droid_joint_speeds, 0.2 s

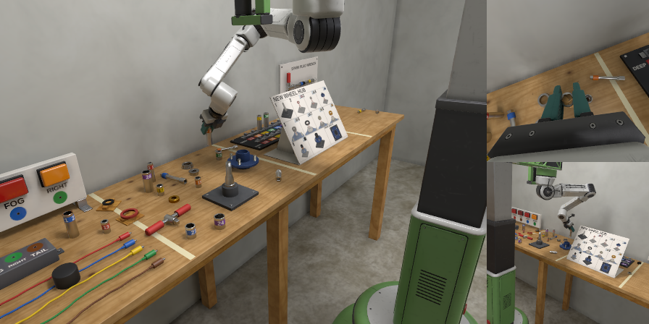R joints 34 98 -127 119 -148 71 124, 805 13 146, 66 -17 -73, -25 -97 0, 22. Torso joints 580. Base. Camera -151 941 567, 59 -71 -40, -78 -62 -5

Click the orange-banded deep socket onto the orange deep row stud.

[0.44, 0.18, -0.13, -0.05, -0.06, -0.36, -0.06, 1.00, -0.011, 0.000, 0.000, 0.00]
